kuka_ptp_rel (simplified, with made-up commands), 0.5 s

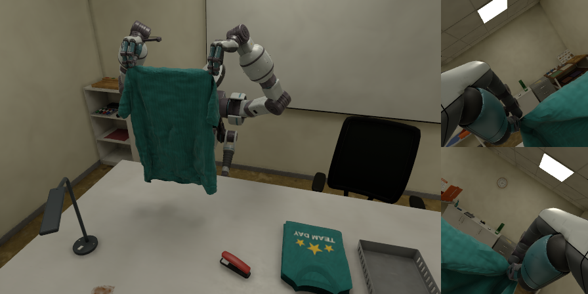R joints 155 36 -61 79 64 -81 33, 819 -174 785, 56 9 -83, 82 12 56, 0, tips 22 53 151, 27 72 155, 6 65 153. L joints 153 37 -56 79 63 -83 29, 816 216 786, 56 -8 -83, -82 12 -56, 0, tips 21 -56 150, 29 -71 155, 6 -61 152. Torso joints 292. Base. Camera 1900 529 1051, -85 -22 -49, -26 97 1

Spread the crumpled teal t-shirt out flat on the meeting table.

R: PTP_REL {A1 -1.99, A2 2.63, A3 -0.12, A4 5.54, A5 -0.48, A6 0.17, A7 2.87}
L: PTP_REL {A1 -2.40, A2 2.65, A3 0.21, A4 5.64, A5 -0.35, A6 0.15, A7 2.77}
SET_torso({t1 1.3})
SET_base({forward -0.1, left 0.0, turn_left 0.00})
